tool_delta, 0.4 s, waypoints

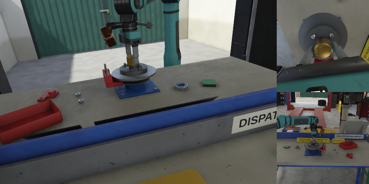R -44 233 851, 0 100 0, 42 0 -91, 64. Camera 371, -3 42 91, 100 8 0

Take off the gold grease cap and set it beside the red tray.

R500500503500499500460
